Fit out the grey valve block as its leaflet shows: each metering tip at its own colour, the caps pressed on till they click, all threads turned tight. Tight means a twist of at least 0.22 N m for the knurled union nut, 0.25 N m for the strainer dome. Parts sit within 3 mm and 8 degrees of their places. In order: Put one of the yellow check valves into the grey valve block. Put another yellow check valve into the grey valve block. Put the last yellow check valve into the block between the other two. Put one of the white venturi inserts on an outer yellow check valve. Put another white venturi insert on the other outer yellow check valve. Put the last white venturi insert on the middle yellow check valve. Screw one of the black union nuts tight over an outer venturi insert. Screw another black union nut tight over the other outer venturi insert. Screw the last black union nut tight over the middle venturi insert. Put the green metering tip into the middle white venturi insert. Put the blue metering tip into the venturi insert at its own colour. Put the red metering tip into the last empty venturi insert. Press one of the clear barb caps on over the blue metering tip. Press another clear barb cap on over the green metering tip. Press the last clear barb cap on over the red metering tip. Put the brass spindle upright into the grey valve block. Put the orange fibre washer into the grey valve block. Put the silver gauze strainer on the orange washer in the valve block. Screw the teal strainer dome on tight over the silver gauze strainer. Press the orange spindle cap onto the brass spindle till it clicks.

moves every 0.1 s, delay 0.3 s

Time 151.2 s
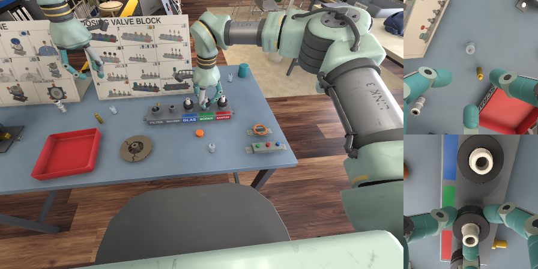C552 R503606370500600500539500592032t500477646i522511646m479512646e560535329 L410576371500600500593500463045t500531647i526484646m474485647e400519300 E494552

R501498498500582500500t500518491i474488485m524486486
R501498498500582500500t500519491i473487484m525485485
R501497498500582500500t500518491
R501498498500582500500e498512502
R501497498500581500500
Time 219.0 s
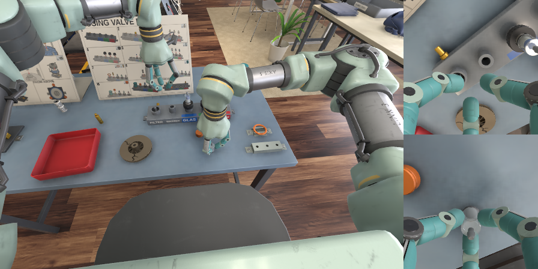C552 R508615326500600499557500418017t500484647i515509646m485508647e577549327 L467586370500600499600500497020t500520646i515492645m485491645e427523313 E494552

R500483499501501500500t500508496i490494494m511494494 L528492503i502499500
R505474500501504500500 L517495501
R511467501500508500500m510494495
R522462503500512500500 L502498498
R532460505500515500500
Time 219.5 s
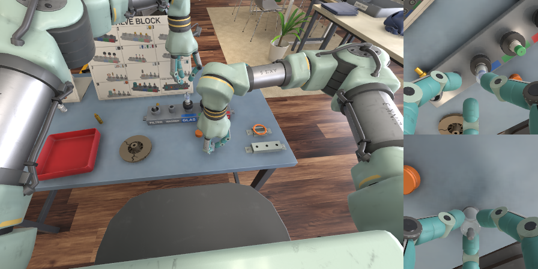C552 R508614326500600499557500418015t500484645i514507645m487508645e577548327 L485582374500600499600500497024t500520646i517490647m482490647e446524315 E494552

R540460507500516500500 L499499498501499500500
R543462508500517500500
R542466507500516499500
R539471507500514499500
R531478505500511499500i489495495
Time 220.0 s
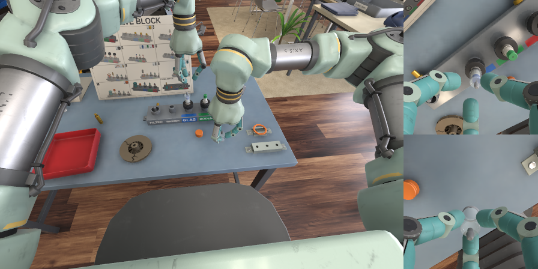C552 R516600328499600500544500410015t500484645i514507645m487508645e587540323 L487582374500600499600500497025t500520646i518490646m482490647e449524315 E494552

R523484504500508500500
R513490501
R506494500
hold
hold
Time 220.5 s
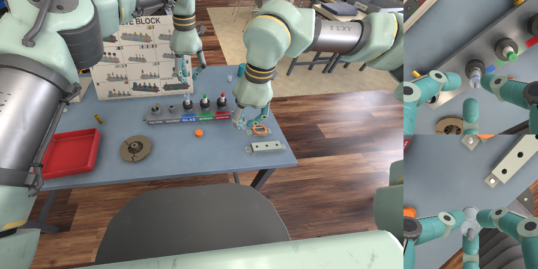C552 R531590331500600500527500404015t500484645i513508645m487508645e599534316 L487582375500600500600500497025t500520646i518490646m482490647e448524315 E494552

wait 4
L498498497
hold
hold
L498499498
hold
